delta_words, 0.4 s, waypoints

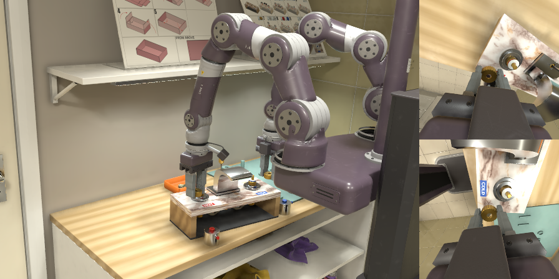R 221 536 1403, 0 100 0, -70 0 71, 35. L -19 542 1254, 0 100 0, 64 0 77, 34. Base. Camera 686, 1 29 96, 100 -4 0

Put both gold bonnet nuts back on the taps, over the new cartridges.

R left 12 up 17 near 1 ccw 45 close 10 L right 2 up 16 away 5 ccw 49 close 34 B500500500
